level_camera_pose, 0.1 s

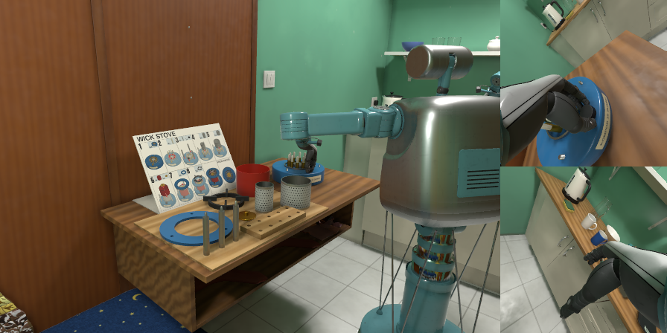R 1118 254 1708, 0 100 0, 28 0 96, 96, tips 15 -12 123, 21 106 124, 4 106 125. L 271 455 1509, 0 100 0, -48 0 -88, 29, tips 14 -24 125, 21 -67 126, 4 -68 126. Base. Camera 538, 0 29 96, 100 -2 0
R779564677500600500528500596096t500500500i500500500m500500500 L568614627500600500452500412029t500500500i500500500m500500500 B500500500

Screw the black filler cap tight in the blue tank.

L568614628500600500455500411025t501500499i500501500m500506500
